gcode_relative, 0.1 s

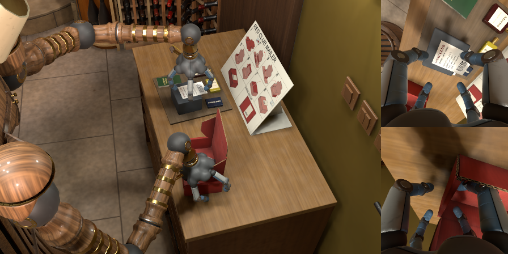R 645 -51 842, 36 -17 -92, 67 73 13, 78, tips 0 -49 178, 52 -1 179, 0 48 178, -64 3 178. L 744 384 935, 0 0 -100, 39 92 0, 111, tips 0 65 179, 65 0 179, 0 -65 179, -65 0 179. Base. Camera 224 -901 2329, 24 59 -77, 93 -38 0

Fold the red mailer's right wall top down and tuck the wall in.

T1 G91 G1 X0.0 Y0.0 Z0.0 A0.0 B0.0 C0.0 S79.2
T1 M100 (index) -1.2 0.3 0.8
T1 M100 (ring) 2.3 -0.3 1.0
T2 G91 G1 X0.0 Y0.0 Z0.0 A0.0 B0.0 C0.0 S110.9
